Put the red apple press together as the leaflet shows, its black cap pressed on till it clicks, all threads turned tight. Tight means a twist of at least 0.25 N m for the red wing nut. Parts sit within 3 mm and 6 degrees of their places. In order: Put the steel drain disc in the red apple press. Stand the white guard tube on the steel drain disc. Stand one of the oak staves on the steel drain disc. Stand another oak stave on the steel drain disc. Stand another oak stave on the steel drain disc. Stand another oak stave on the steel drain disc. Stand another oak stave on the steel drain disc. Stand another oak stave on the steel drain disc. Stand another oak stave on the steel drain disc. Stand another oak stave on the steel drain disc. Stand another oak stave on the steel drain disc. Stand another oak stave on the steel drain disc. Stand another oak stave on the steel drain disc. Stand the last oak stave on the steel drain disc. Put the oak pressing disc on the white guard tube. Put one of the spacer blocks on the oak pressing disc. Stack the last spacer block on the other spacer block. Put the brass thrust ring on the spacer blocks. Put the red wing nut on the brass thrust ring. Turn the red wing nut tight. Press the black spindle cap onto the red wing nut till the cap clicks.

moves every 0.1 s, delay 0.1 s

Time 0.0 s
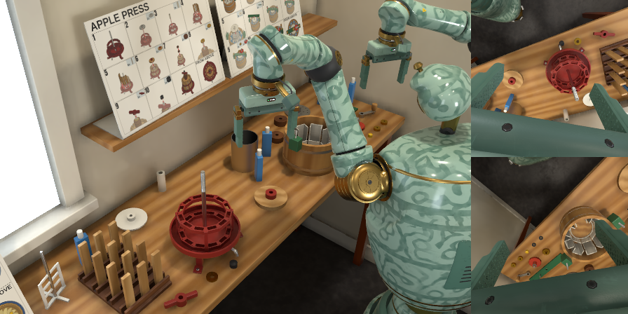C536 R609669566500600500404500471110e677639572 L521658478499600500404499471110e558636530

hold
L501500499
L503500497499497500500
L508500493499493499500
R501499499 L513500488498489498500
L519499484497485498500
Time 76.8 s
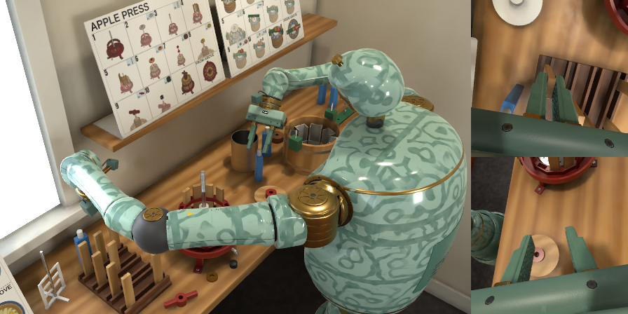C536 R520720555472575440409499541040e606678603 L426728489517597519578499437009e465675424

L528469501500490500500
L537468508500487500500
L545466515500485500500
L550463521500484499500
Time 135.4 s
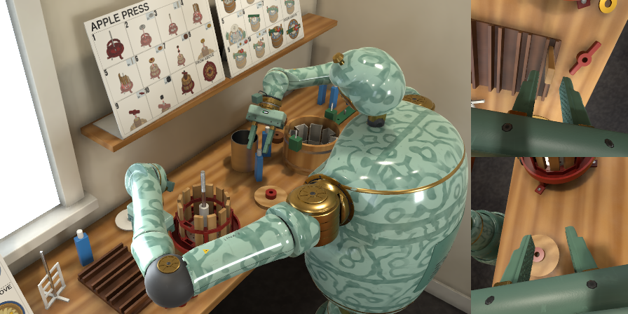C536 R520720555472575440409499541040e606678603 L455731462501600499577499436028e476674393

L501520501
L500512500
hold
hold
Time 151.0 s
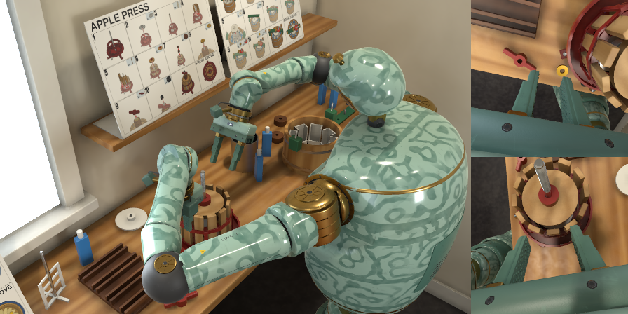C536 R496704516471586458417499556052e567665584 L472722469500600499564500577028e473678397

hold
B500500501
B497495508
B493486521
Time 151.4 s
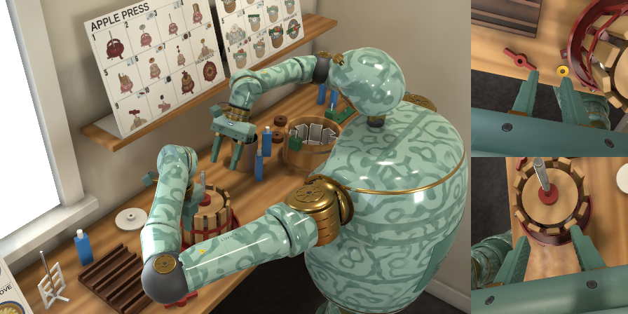C536 R495704516472586458417500555052e567665584 L472722469500600499564500577028e473678397

B489476535
R504498500 B485467548
B481459559
B480455565
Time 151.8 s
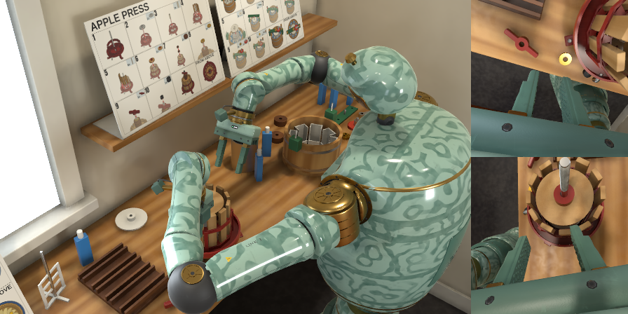C536 R500704511476586456412500547052e566665585 L482723462500600499556500583028e490678391

B479452569
B479453567
R500500501 B481457562
B483462554
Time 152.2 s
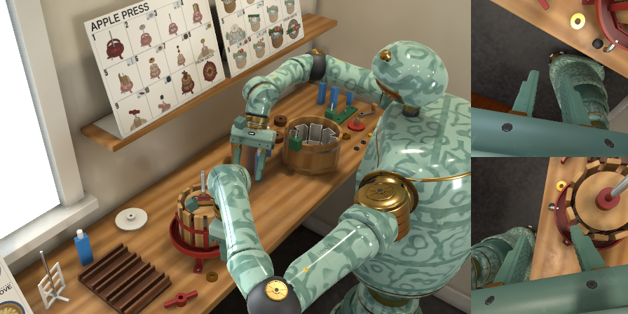C536 R515704502486586452404500527052e562665588 L507722450500600500537500593028e533678382

B486471542
B490480528
B496491513
hold
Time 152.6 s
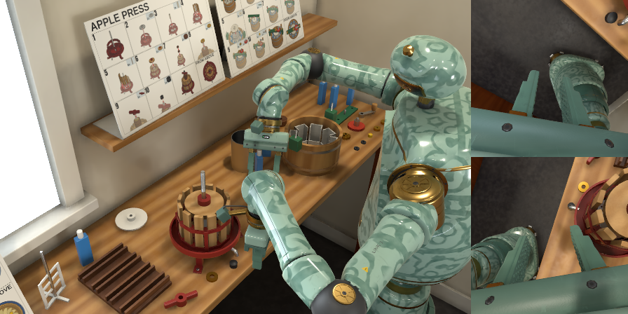C536 R522704499491586450402500517052e560665590 L520722447500600499527501596028e549678381

hold
hold
hold
hold
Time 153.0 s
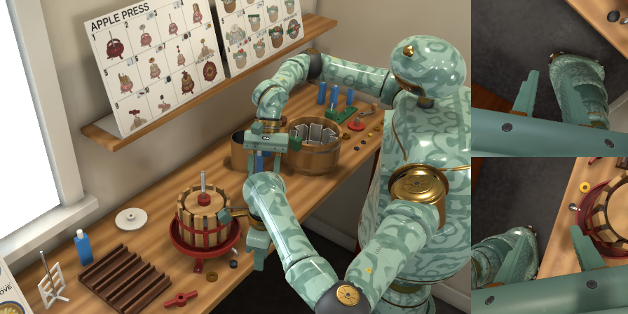C536 R522704499492586450401500517052e560665590 L520723446500600500527500596028e550678381

hold
R500503514504506502500
R501507531507513505500
R503509549508518508500
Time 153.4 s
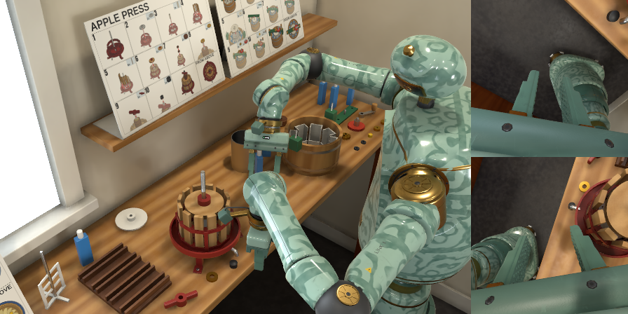C536 R522705500489587452402499520052e561664591 L520723446500600500527500596028e550678381

R505511559508519509511
R506510564506517509500
R507508564504514508500
R509507565502512508500
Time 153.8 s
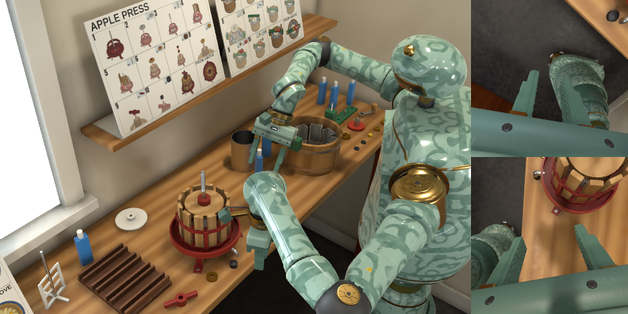C536 R523709523468589467411484543063e571662607 L520722446500600500527500596028e550678381

R509507564501511508500
R509507564500510508500
R508507564500510508500
R508506564500510508500
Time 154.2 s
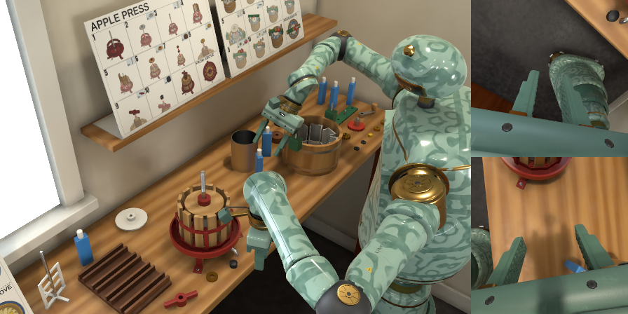C536 R526712550452584474422473556063e592666625 L520722446500600500527500596028e550678381

R509507564499511508500
R509507565499510508500
R508508564499509508500
R506510564499508508500
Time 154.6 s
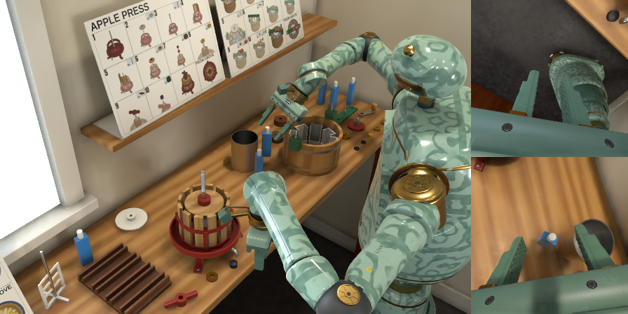C536 R530715580438576481436465568063e624672636 L520722446500600500527500596028e550678381

R505512562500506508500
R503514562500505508500
R502515561500504507500
R502515559500503506500
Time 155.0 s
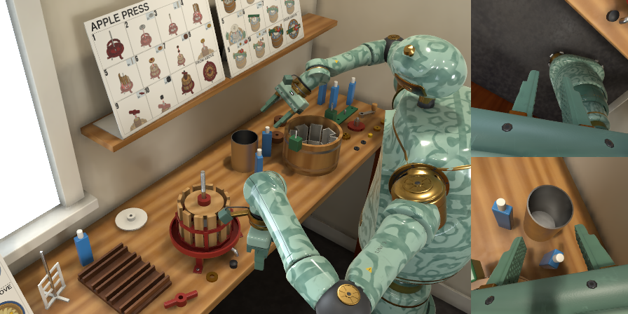C536 R532721606428568486447459574063e641674636 L520722446500600500527500596028e550678381

R503516553500501505500
R506521547499498501500
R510526540497494496500
R514532530494489490500
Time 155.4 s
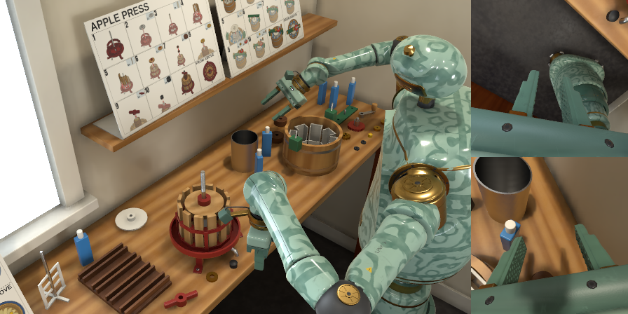C536 R533727625425565486449457574063e644674635 L520722446500600500527500596028e550678381

R517535519492484485500
R519536512491480483500e468505503
R521536508490479482500
R519531508491481483500
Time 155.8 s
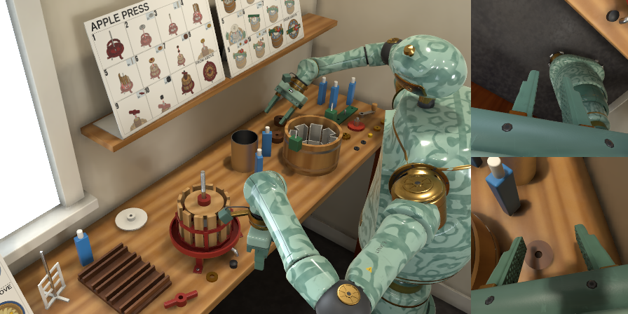C536 R540742635444575464428477565063e636677636 L520722446500600499527500596028e550678381

R517527505492484485500
R510515503495491491500
hold
R501500500501499499500
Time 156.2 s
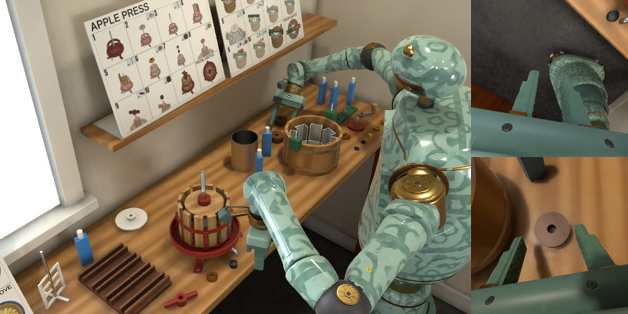C536 R546752638468578446413499549063e621680635 L520723446500600499527500596028e550678381

hold
hold
hold
R496507496
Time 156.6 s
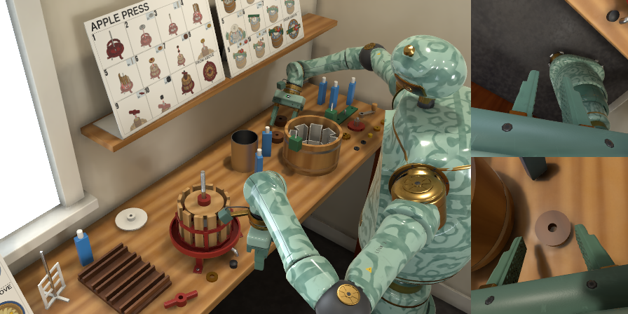C536 R546753638470579446412499548063e621680635 L520722446500600499527500596028e550678381

R492514491
R491518488
R492516489
R496511493
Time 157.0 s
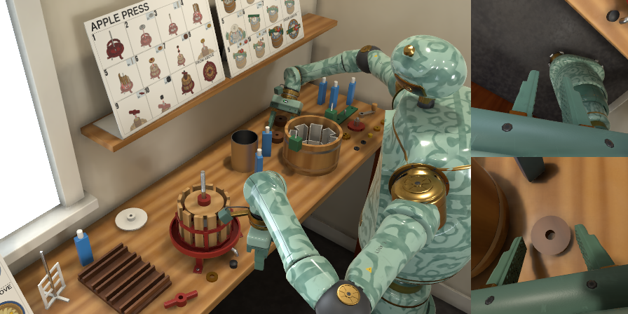C536 R543757635470579446412499548063e618683635 L520722446500600499527500596028e550678381

R499504497
hold
hold
R501499500500500500460
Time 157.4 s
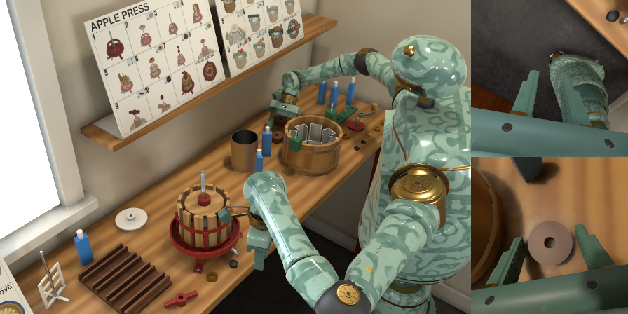C536 R542760633470579446412499548063e617684634 L520722446500600499527500596028e550678381

R501499500500500500460
R501499500500500500460
R500500500500500500490
R500500500500500500490
R500500500500500500490
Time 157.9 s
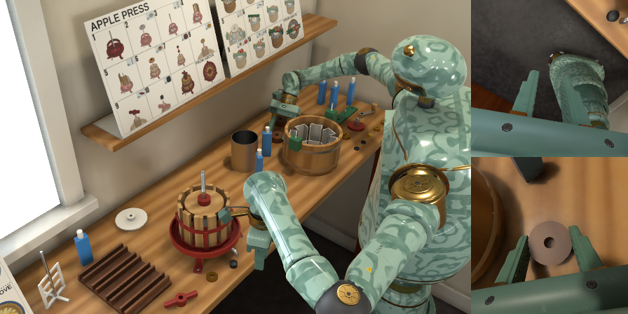C536 R542760633470579446412499548049e617684634 L520722446500600499527500596028e550678381

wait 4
R499485499499501501500
R496469497497502505500
R489453492493506514500
R482446486489510521500
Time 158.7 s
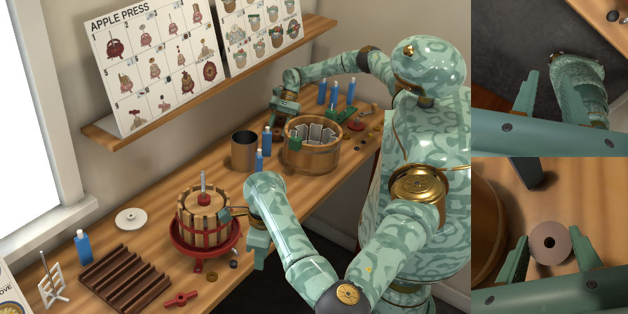C536 R541754633467577445413498550049e619682635 L520722446500600499527500596028e550678381

R478445481488512523500
R477448477488512521500
R478455472491510516500
R480463468493508510500
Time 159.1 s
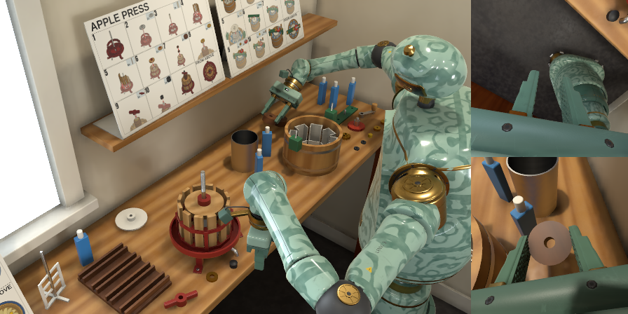C536 R533733625439555443425482564049e632679636 L520722446500600499527500596028e550678381

R483472466496504505500
R486478466
R487482464500499500500
R486483460501498499500e487493501
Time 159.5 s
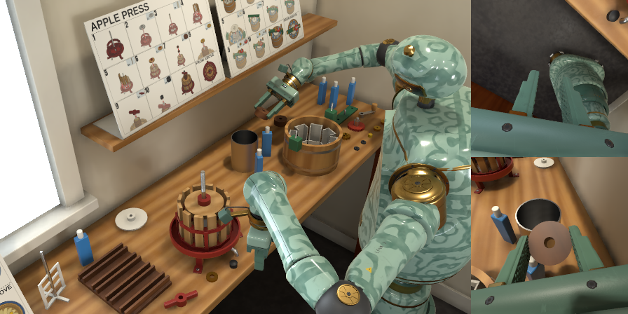C536 R526720612430545444431480570049e634677636 L520722446500600499527500596028e550678381

R484482454502497498500
R482481449502497496500
R482482447503496495500
R482483448503496495500
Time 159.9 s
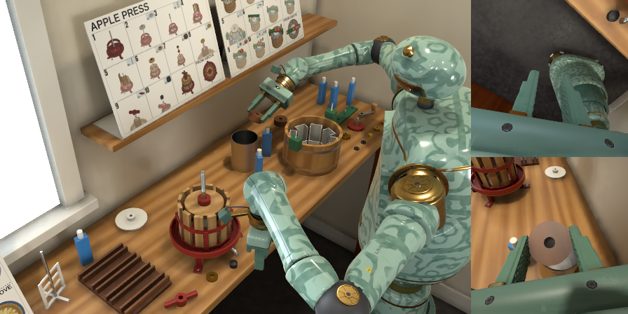C536 R518712590435549443428481566049e622673636 L520722446500600499527501596028e550678381

R482484448504496494500
R483485448504496494500
R483486449504496494500
R483485449504496493500
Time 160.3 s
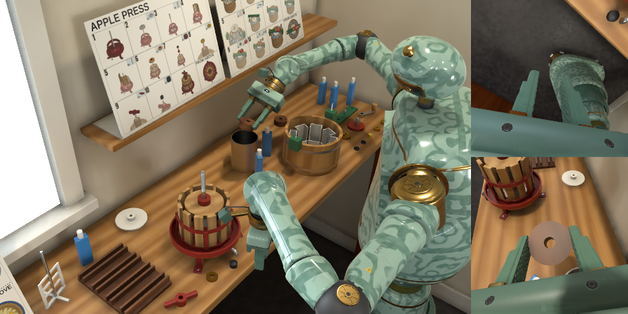C536 R512707571442557442423483561049e609668633 L520722446500600499527501596028e550678381

R483485449504496493500e454474475
R483485448504496493500
R482485448504497494500
R483485449504497493500
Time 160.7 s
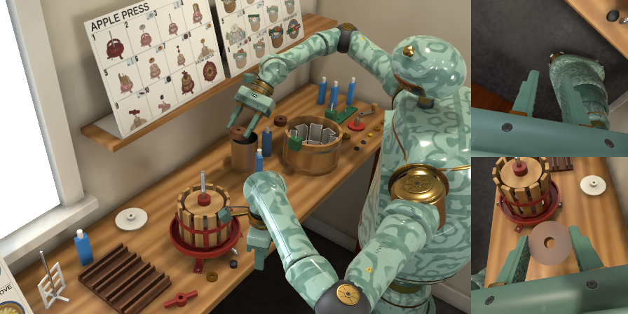C536 R504701550452566442418488555049e590658623 L520722446500600499527501596028e550678381

R483485449503497493500
R483484449503497493500
R483485449504497494500
R484485452504498494500
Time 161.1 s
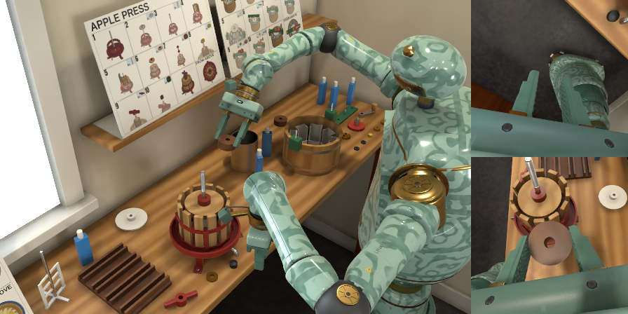C536 R497695528462574444414495551049e573651606 L520722446500600499527501596028e550678381

R487488460503498495500
R490490470502499496500
R495494483
hold
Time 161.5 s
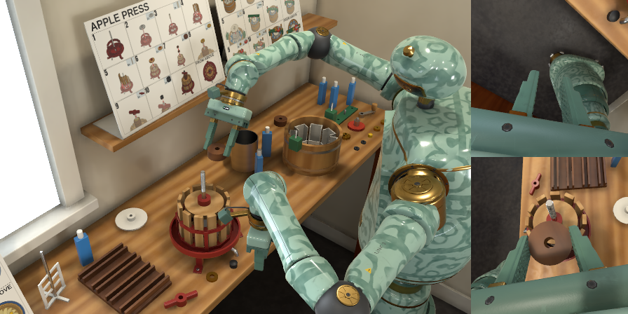C536 R491690511470579447412499548049e563647587 L520723446500600499527501596028e550678381

hold
hold
hold
hold
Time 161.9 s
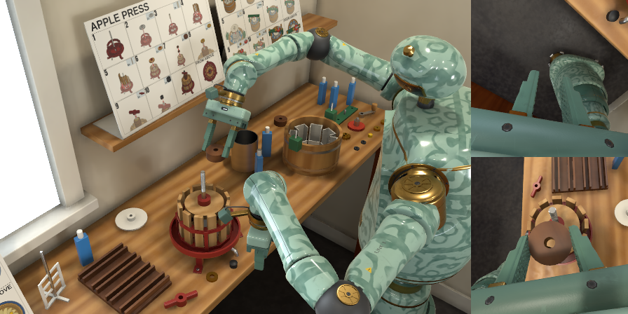C536 R491690510470579447413499548049e563647585 L520722446500600499527500596028e550678381

R494501492
R487503484
R483504478
R483504478
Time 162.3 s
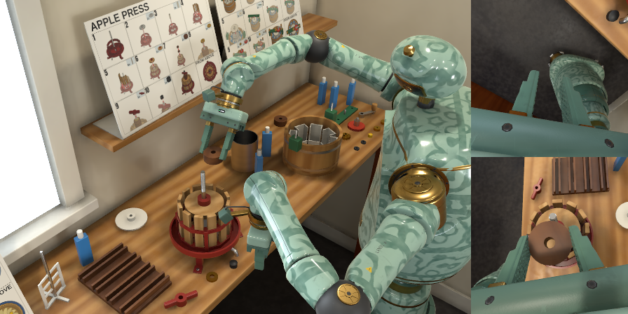C536 R487691505471579447412500548049e559649578 L520722446500600499527501596028e550678381

R488504484
R492503490
R496504496
R499505498500500500500
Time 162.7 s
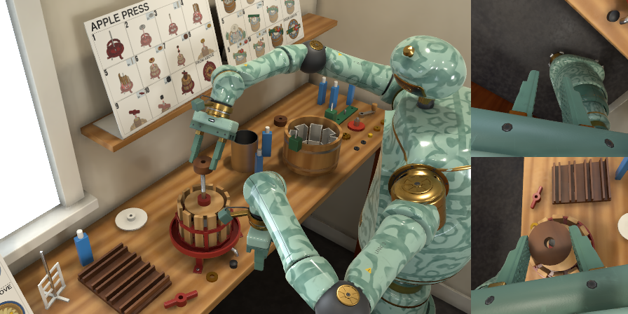C536 R483692499470579447412500548049e557651571 L520722446500600499527500596028e550678381

R500507500
R500507500
R501505500
hold
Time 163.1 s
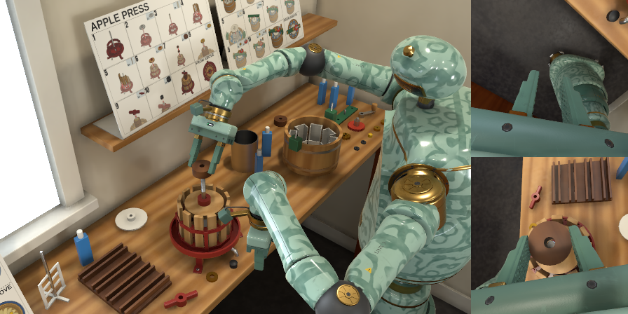C536 R482695499470579447412500548049e557653571 L520722446500600499527500596028e550678381

hold
hold
R501513500
R500528500
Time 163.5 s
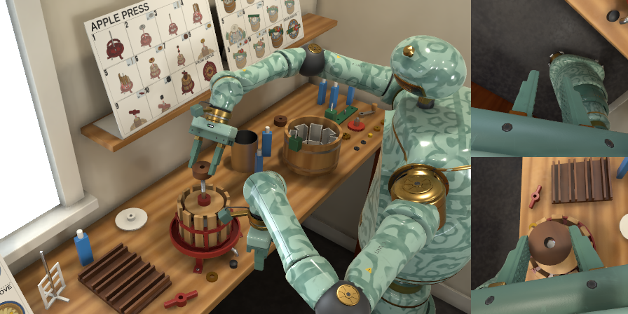C536 R482696499470579447412500548049e557653571 L520722446500600499527500596028e550678381

R500539500
R500539500e498516502
R501533500e498514501
R501522500
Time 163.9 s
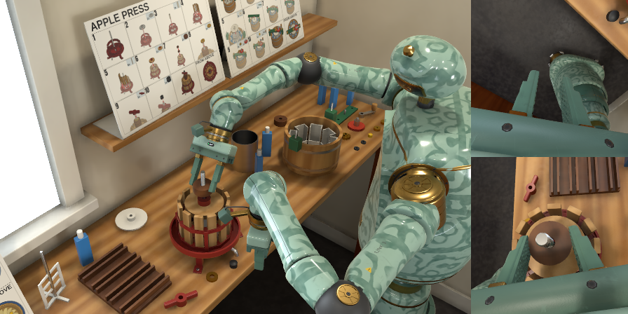C536 R482711499470579447412500548049e556660572 L520722446500600499527500596028e550678381

R501512500
hold
hold
R500500500500500500523
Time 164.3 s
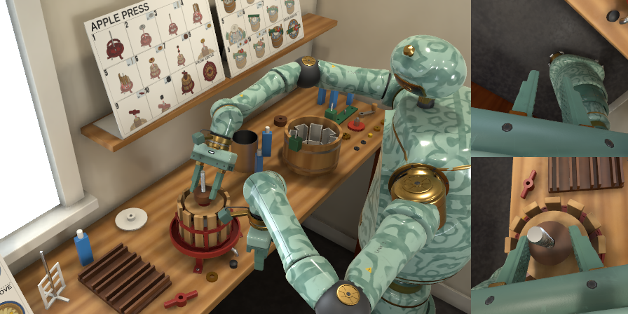C536 R482716499470579447412500548049e555663572 L520722446500600499527500596028e550678381

hold
hold
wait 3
R506490508
R511481518500501500500
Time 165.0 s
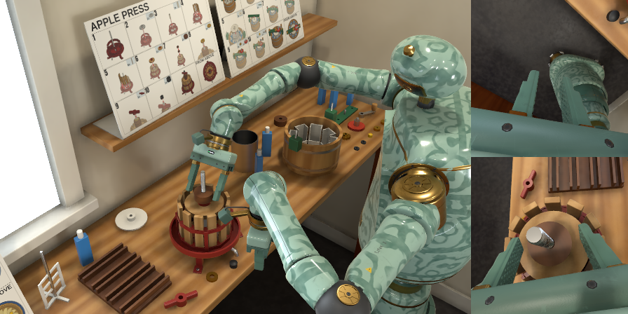C536 R482716499470579447412500548072e555662574 L520723446500600499527500596028e550678381

R517483532501504500500
R523492541501506499500
R528499550502508498500
R530502555502509498504
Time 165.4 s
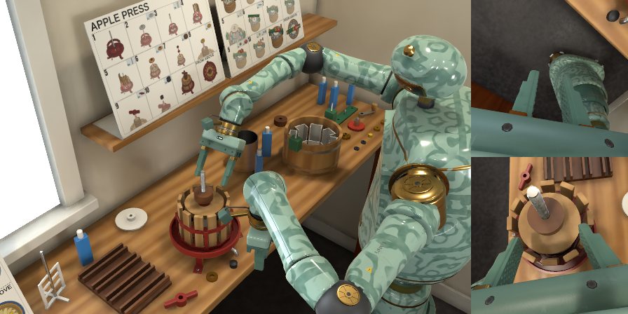C536 R488711510468580449415499553072e560656586 L520722446500600500527500596028e550678381

R532503559502510498500
R534504559502511498500
R534504559502511498500e540489542
R533504559501511498500e543491539
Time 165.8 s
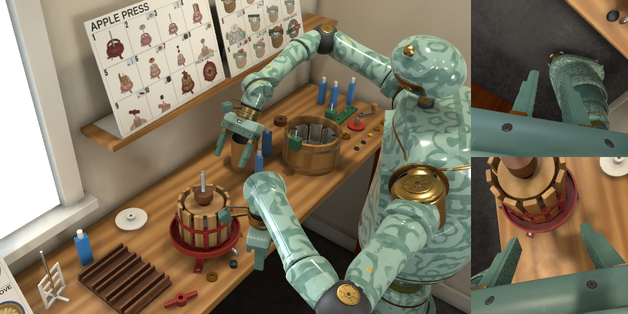C536 R501712534462581456423499564076e573650606 L520722446500600500527500596028e550678381

R533505559501511498500e546495537
R533504558501511499500e549500535
R533504559501511499500e551505532
R533504559501511499500e554516531
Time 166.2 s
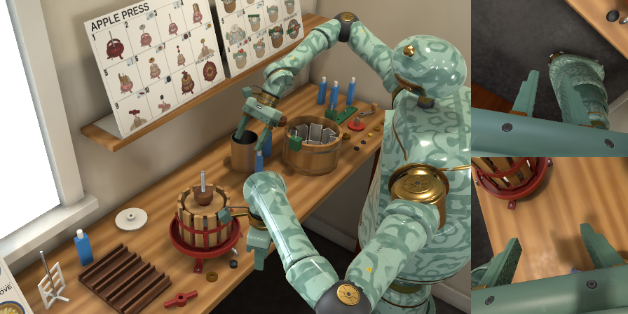C536 R514714558457582463434499575076e592648621 L520722446500600500527500596028e550678381

R532505558501511500500e556525528
R533505559501511500500e560530524
R533505559501511500500
R533504559500511500500
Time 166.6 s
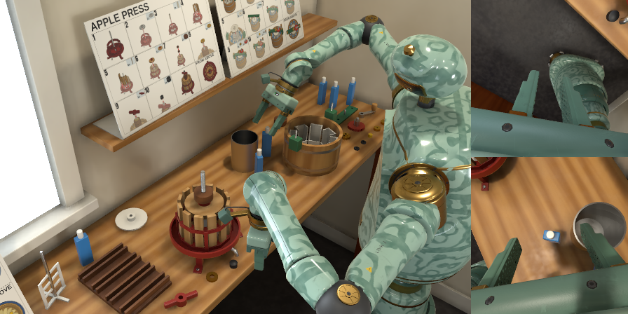C536 R528715582451582471447499585076e616657633 L520722446500600500527500596028e550678381

R533504559500511500500
R533504559500511501500
R533504559500511501500
R532505559500511501500
